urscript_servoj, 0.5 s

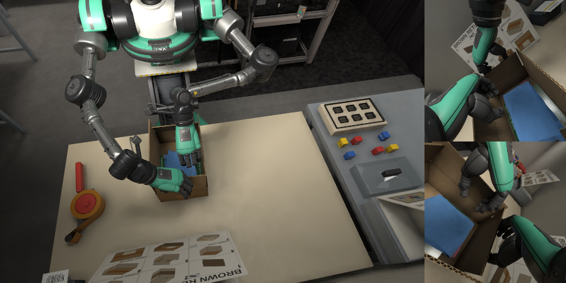R joints 83 11 -63 46 92 -73 -65, 642 -12 959, 14 0 -99, 2 100 0, 46, tips 15 16 124, 21 77 125, 4 77 125, -12 78 121, -28 79 109. L joints 84 32 -78 105 47 -85 69, 537 34 973, 0 1 -100, -100 3 0, 30, tips 15 -24 124, 21 -69 126, 4 -70 125, -13 -70 121, -28 -72 109. Torso joints 258. Base. Camera 924 59 1711, -50 9 -86, 17 98 0
servoj([1.4489, 0.1999, -1.0918, 0.7976, 1.6101, -1.2735, -1.1322]) # right
rq_move(133) # right
set_thumb([0.015, 0.016, 0.124]) # right
set_index([0.021, 0.077, 0.125]) # right
set_middle([0.004, 0.077, 0.125]) # right
set_ring([-0.012, 0.078, 0.121]) # right
set_little([-0.028, 0.079, 0.109]) # right
servoj([1.4723, 0.5517, -1.3646, 1.8239, 0.8198, -1.4798, 1.2006]) # left
rq_move(174) # left
set_thumb([0.015, -0.024, 0.124]) # left
set_index([0.021, -0.069, 0.126]) # left
set_middle([0.004, -0.070, 0.125]) # left
set_ring([-0.013, -0.070, 0.121]) # left
set_little([-0.028, -0.072, 0.109]) # left
set_torso([0.258])
set_base([0.000, 0.000, 0.0000])

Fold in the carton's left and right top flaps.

servoj([1.4479, 0.2010, -1.0927, 0.8008, 1.6089, -1.2725, -1.1331]) # right
set_index([0.021, 0.076, 0.125]) # right
set_middle([0.004, 0.078, 0.125]) # right
set_little([-0.028, 0.080, 0.109]) # right
servoj([1.5021, 0.5929, -1.3166, 1.9970, 0.8776, -1.5954, 1.2602]) # left
set_thumb([0.015, -0.024, 0.125]) # left
set_little([-0.027, -0.072, 0.109]) # left
set_base([0.000, 0.000, -0.0002])
